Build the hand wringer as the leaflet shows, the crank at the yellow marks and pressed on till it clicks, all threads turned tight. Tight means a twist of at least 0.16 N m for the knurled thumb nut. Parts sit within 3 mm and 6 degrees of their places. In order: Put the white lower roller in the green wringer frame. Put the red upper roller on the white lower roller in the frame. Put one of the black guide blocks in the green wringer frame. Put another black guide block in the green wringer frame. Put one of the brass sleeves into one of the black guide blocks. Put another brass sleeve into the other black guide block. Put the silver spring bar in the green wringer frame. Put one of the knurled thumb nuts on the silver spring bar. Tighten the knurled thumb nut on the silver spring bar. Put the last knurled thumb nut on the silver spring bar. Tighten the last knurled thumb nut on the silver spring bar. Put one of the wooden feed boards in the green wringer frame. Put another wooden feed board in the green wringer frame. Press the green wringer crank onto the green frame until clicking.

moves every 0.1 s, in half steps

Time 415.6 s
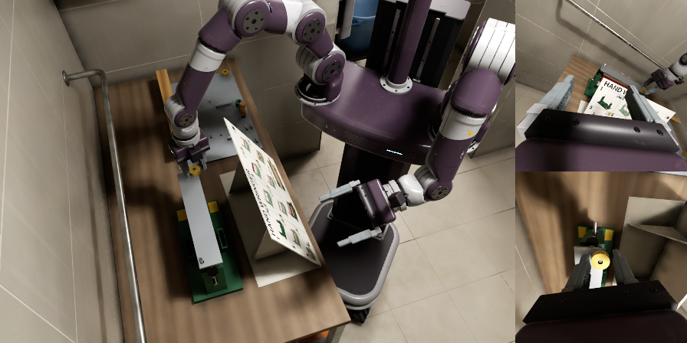C553 R447740433499600499578501562041e487630457 L530707372407531479468466589094e600626409

R502498502500394500500
R502498502500394500500
R502498500500404500500
R504498500500440500500
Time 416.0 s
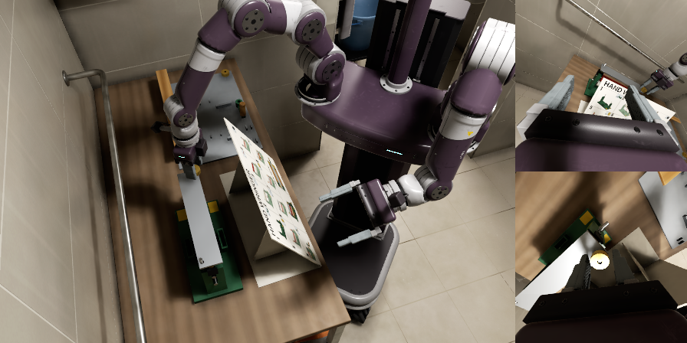C553 R447740433500600499514501599041e487630457 L530707372407531479468466589094e600626409

hold
R502498502
R502498502498500500500
hold
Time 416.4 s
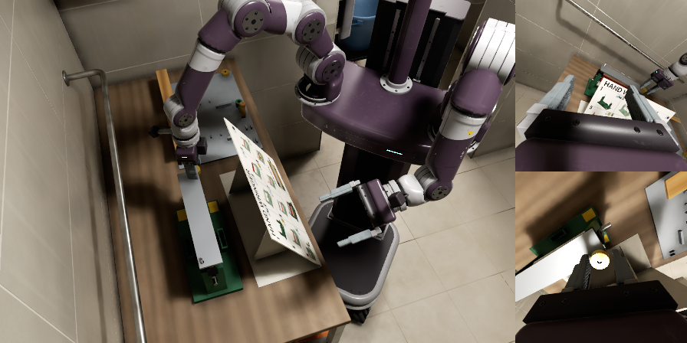C553 R447740433500600498505502600041e487630457 L530707372407531479468466589094e600626409

hold
R502498502500500500481
hold
hold
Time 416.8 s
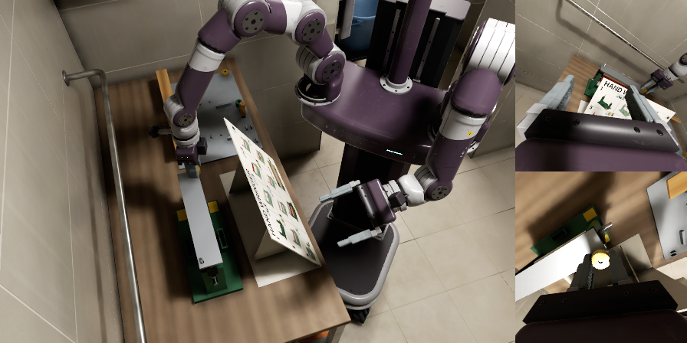C553 R447740432500600498504502600031e487630457 L530707372408531479468466589094e600626409

hold
R502498506502512500500
R502498506502550500500
R502498506502590500504
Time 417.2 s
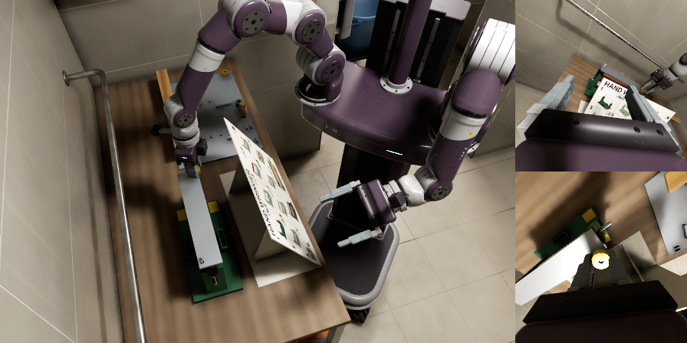C553 R447740432500600498519502598029e487630457 L530707372407531479468466589094e600626409

R502498506502610500500
R502498506502614500500
R502496506502612500500
R502496506502612500500
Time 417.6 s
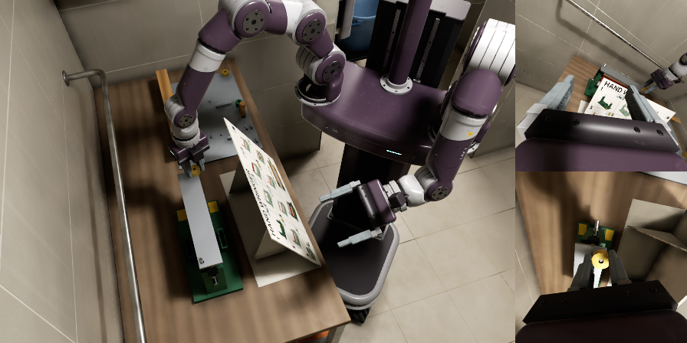C553 R447740432499600498584502555029e487630457 L530707372407531479468466589094e600626409

R502496506502614500500
R502496506500612500500
R502496506500612498500
R502496506500614498500
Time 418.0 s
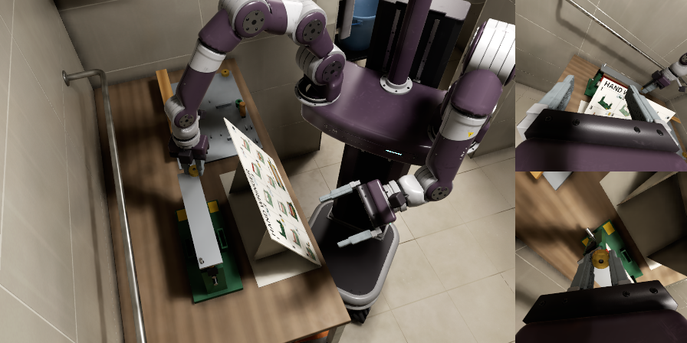C553 R447740432499600498597501476029e487630457 L530707372407531479468466589094e600626409

R502496506500614498500
R504496506500614498500
R504496506500612498500
R504496506500612498500
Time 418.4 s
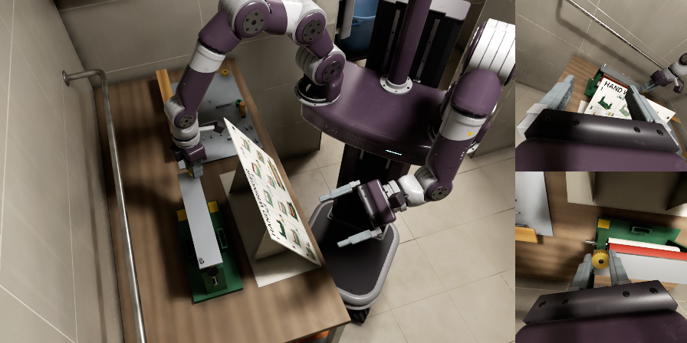C553 R447740432499600499549499413029e487630457 L530707372407532479468466589094e600626409

R504496506500614498500
R504496506500614498500
R504496506500614500500
R504496506500612500500
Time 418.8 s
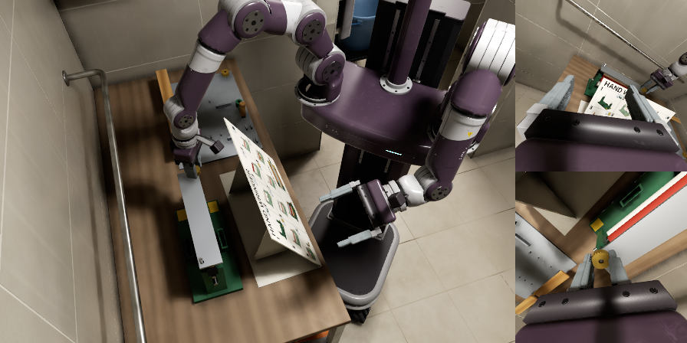C553 R447740432499600499469499405029e487630456 L530707372407532479468466589094e600626409

R504496506500612500500
R504496506500612500500
R504496506500612500500
R504496506500612500500
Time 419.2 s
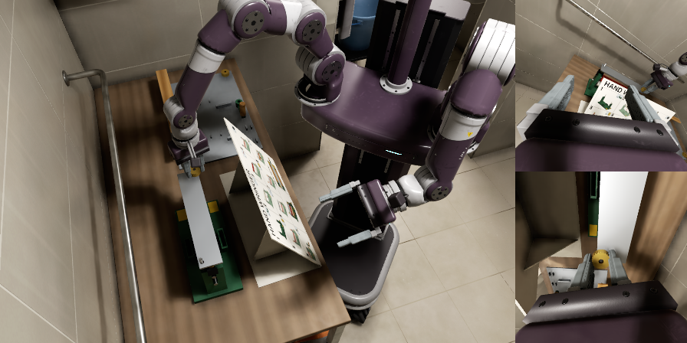C553 R447740432500600499410499457029e487630457 L530707372408532479468466589094e600626409

R504496506500614500500
R504496506500616500500
R502496504500616500500
R502496500500606500490
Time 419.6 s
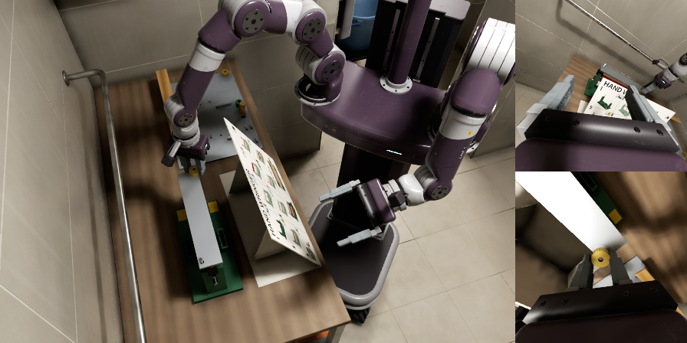C553 R448740433500600498403500526032e487630457 L530707373407531479468466589094e600626409

R500496498500566500500
hold
hold
hold
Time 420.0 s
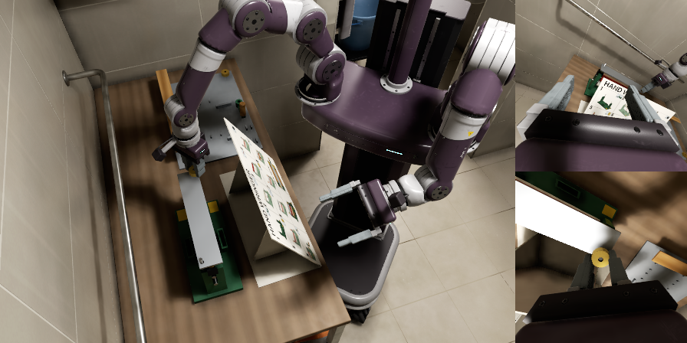C553 R448740433500600498420501561029e487630457 L530707372407531479468466589094e600626409

R498496500500502500504
hold
hold
R498496500500516502500
R498496500500528502500
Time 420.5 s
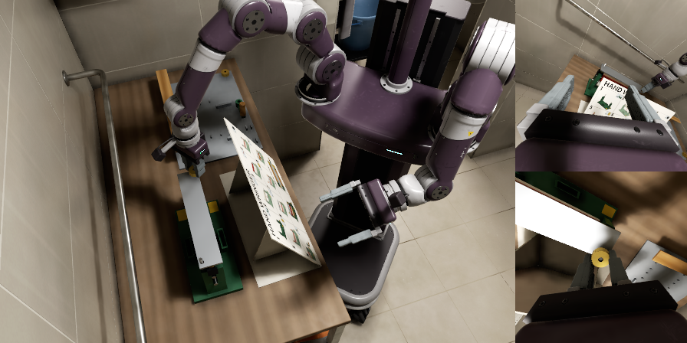C553 R448740433500600499423501563030e487631457 L530707372407531479468466589094e600626409

R498496500500522500500
R500496502498512500500
hold
hold
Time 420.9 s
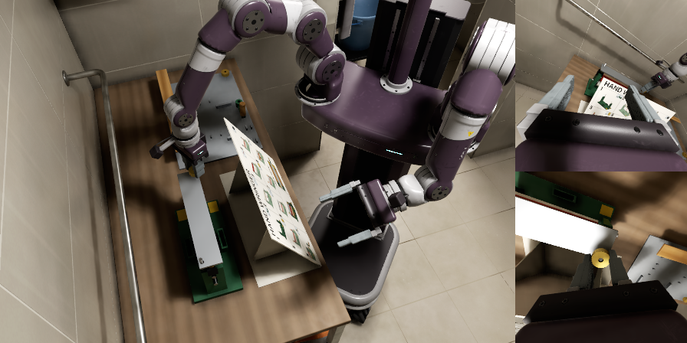C553 R448740433500600498429502570030e487630457 L530707372407531479468466589094e600626409

R500496502500502500515
hold
hold
hold
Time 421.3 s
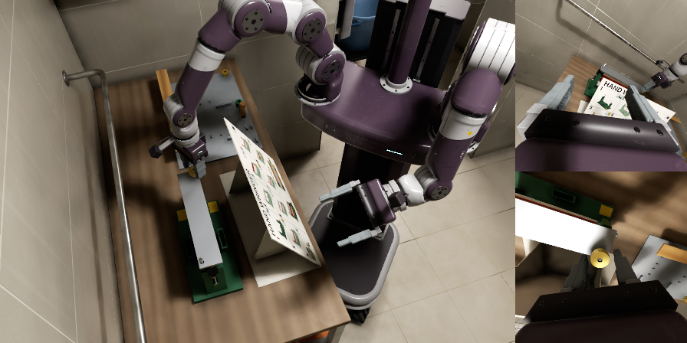C553 R447740433500600498430502571045e487630457 L530707372407531479468466589094e600626409

hold
hold
R502484502e512500506 Le506506508
R502470502
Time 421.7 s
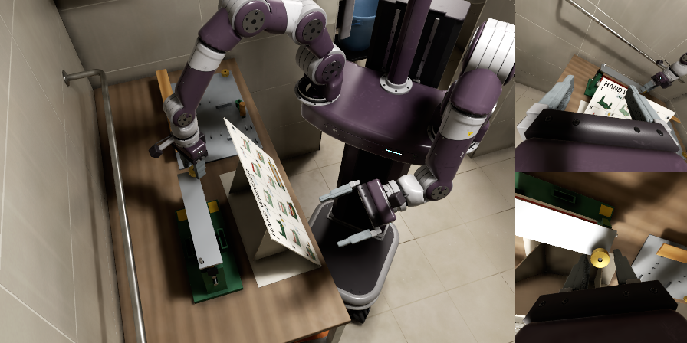C553 R447739433500600498430502571045e488630457 L530707372407531479468466589094e600627409

R504460504
R504458506
R504470510
R502480518
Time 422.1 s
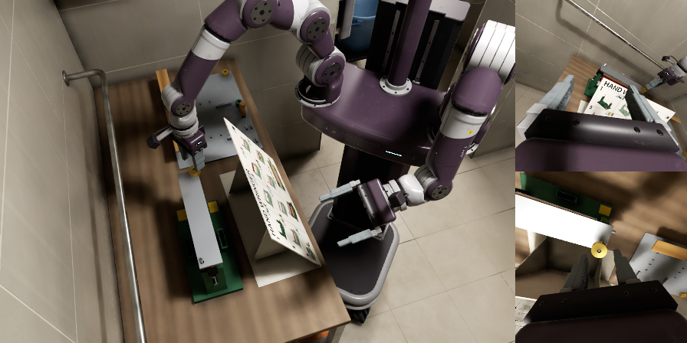C553 R448732434500600498430502571045e491627460 L530707372407531479468466589094e600627410

R504494532
R506504548
R508514572
R510522592502498500500
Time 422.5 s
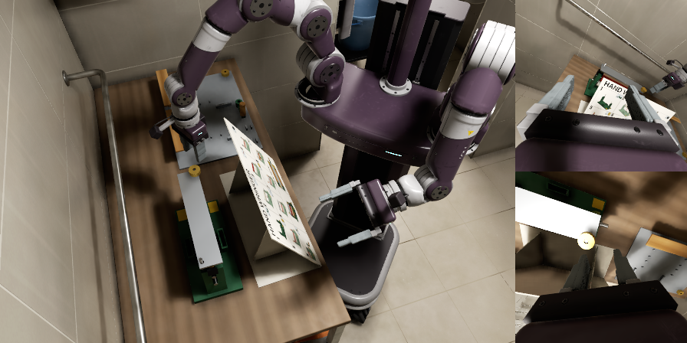C553 R448732444500600498430502571045e492625465 L530707372407531479468466589094e600627410

R510524604
R510526606500498500500
R510526608
R510526608
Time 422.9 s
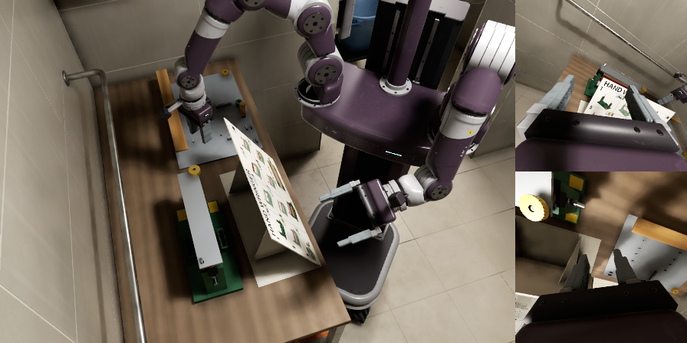C553 R449738466500600497429502570045e490625475 L530707372407531479468466589094e600627410

R510526606502498500500
R510528608
R510528608
R510526608
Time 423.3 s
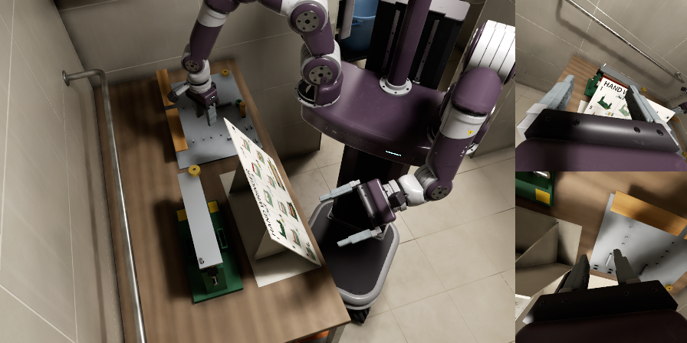C553 R450744488500600498428502570045e487628487 L530707372407531479468466589094e600627410

R510526606
R510526606502498500500
R510526608
R510526608
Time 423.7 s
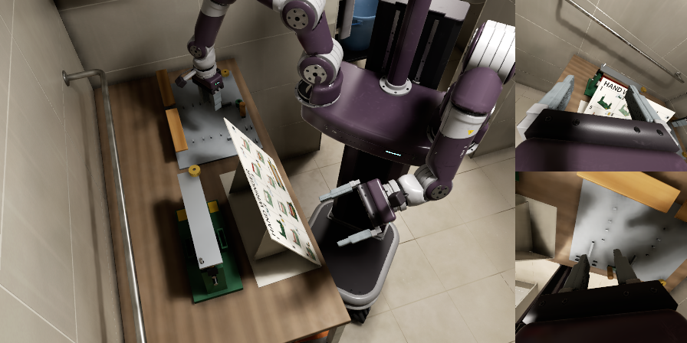C553 R452750511500600498428502569045e486633501 L530707373407531479468466589094e600627410

R510528608
R508528608
R508526608
R510526608502498500500
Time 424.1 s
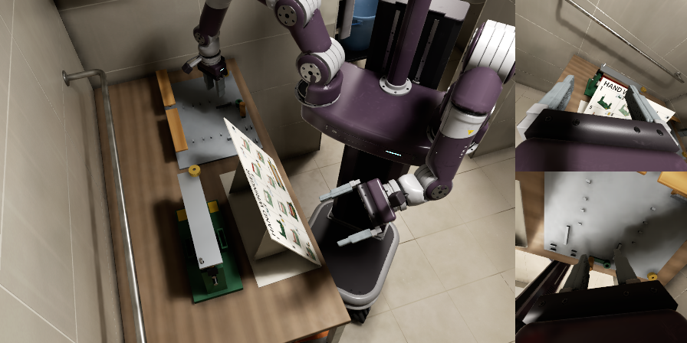C553 R453756533500600498428502569045e485640515 L530707373407531479468466589094e600627410

R510528610
R510528608
R508526608504500500500
R508526606
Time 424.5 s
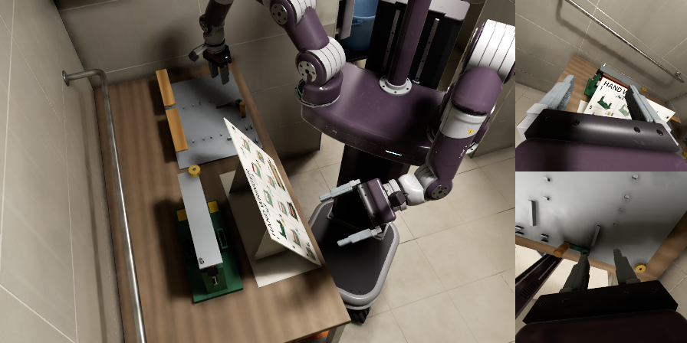C553 R455762556500600498427502568045e486650529 L530707373407531479468466589094e600627410

R508526608
R510528608502498500500
R508528604
R508526596
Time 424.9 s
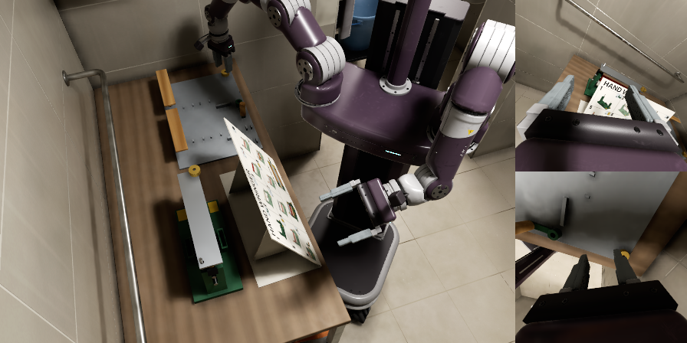C553 R456768579501600498426502567045e489664541 L530706373407531479468466589094e600627410

R506522578504500500500
R506518556
R502520536
R502526524
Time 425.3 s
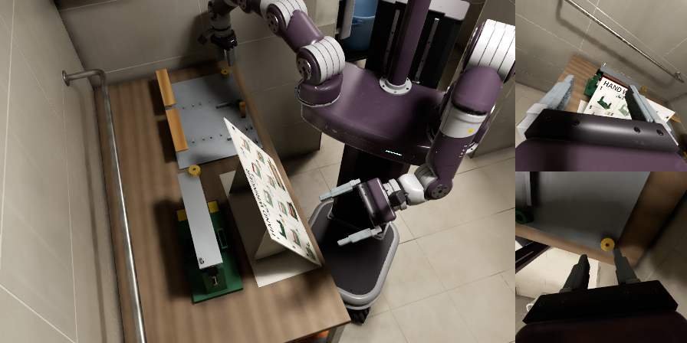C553 R457773592501600499426501567045e490676547 L530706373407531479468466589094e600627410

R500530512
R500526506
R500514500
hold
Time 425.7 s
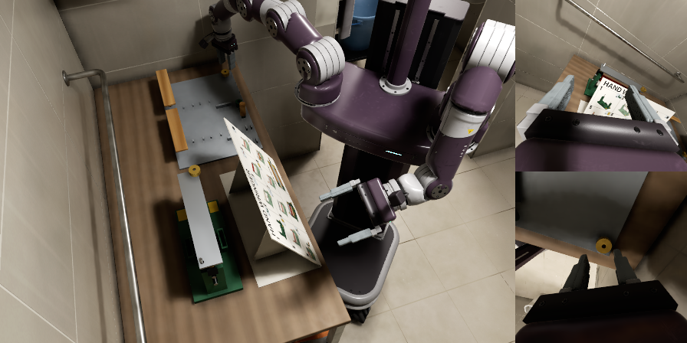C553 R457778594501600499426501567045e490682548 L530706373407531479468466589094e600627410

R500498498
hold
R500500498
R496508498
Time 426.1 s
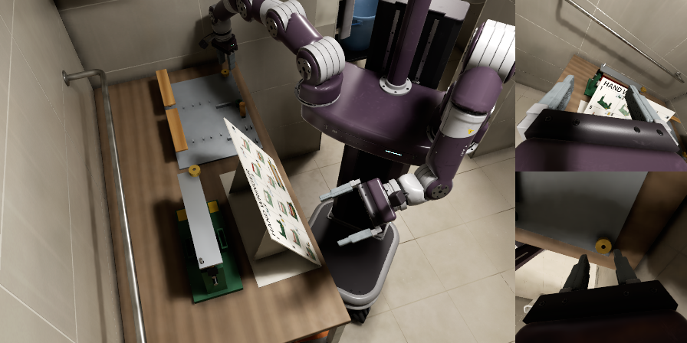C553 R457779594501600500426501567045e490683547 L530706373407531479468466589094e600627410

R492516496
R492526498
R494534498
R498536498
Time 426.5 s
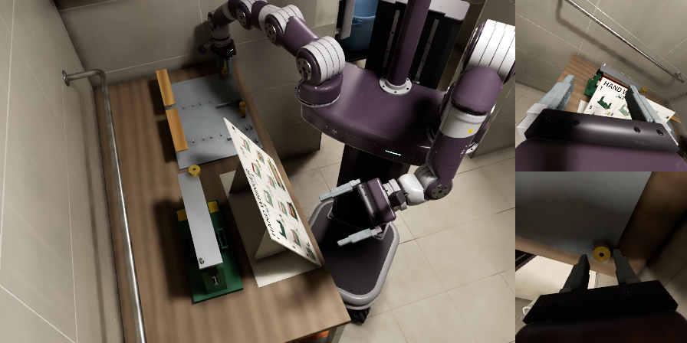C553 R455785594501600499426501567045e489689547 L530706373407531479468466589094e600627410

R500530498
R502518498
hold
hold
hold
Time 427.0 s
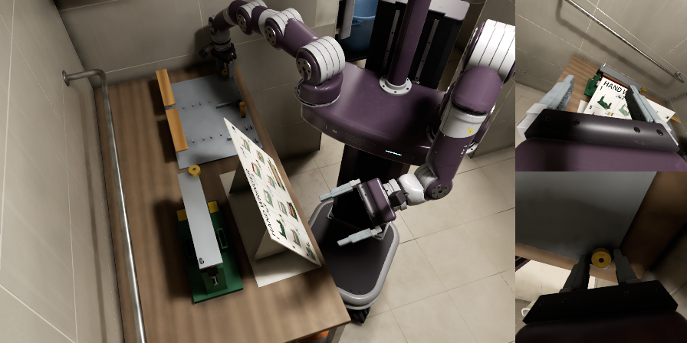C553 R455789594501600500426501567045e489694547 L530706373407531479468466589094e600627410

hold
R500498498
R500498496
hold
R500496496
hold
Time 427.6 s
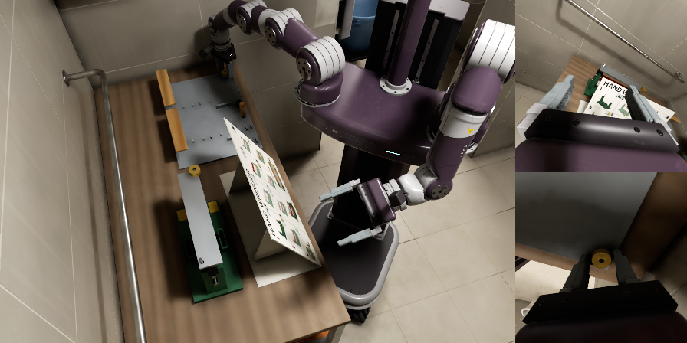C553 R455789593501600500426501567045e489694547 L530706373407531479468466589094e600627410

hold
R502498498500500500480
hold
hold
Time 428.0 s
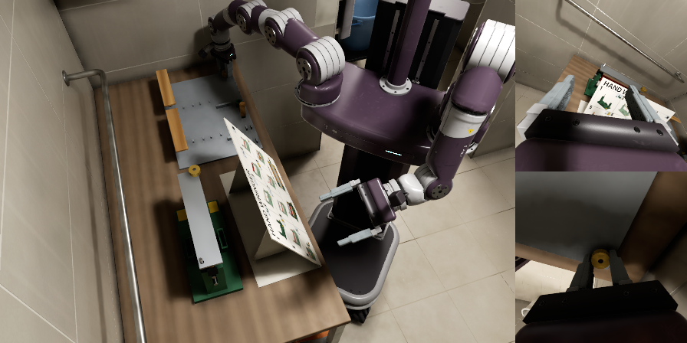C553 R455789593501600500426501567031e489694547 L530706373407531479468466589094e600627410

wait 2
R502492496
R502486492500498500500
R500482484500496500500
R498482472500496500500
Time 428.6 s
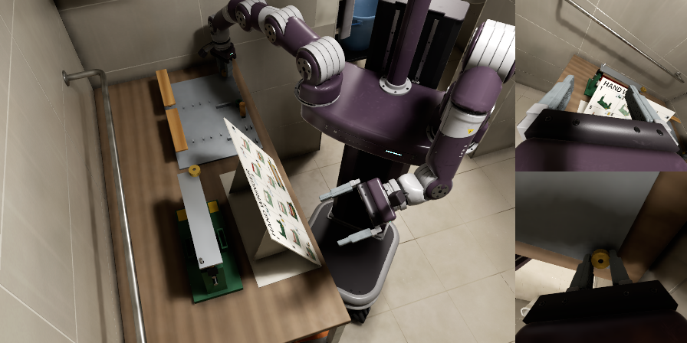C553 R455787592501600500425501566031e489690547 L530706373407531479468466589094e600627410

R498480450500492500500
R498478428500488500500
R498474408498484500500
R498470394498482500500
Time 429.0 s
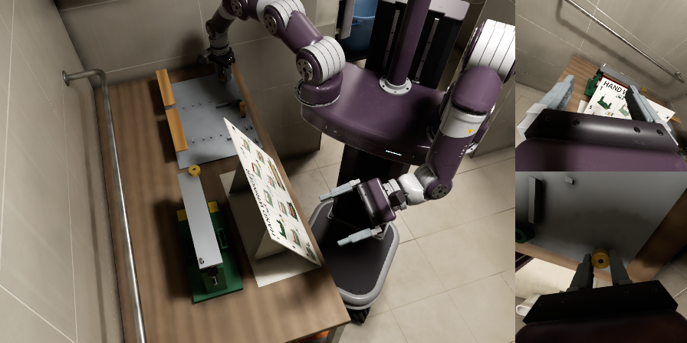C553 R454783578500600500420500560031e486676542 L530706373407531479468466589094e600627410

R496468388498482500500
R496470388498482500500
R498470392498482500500
R498472398498482500500
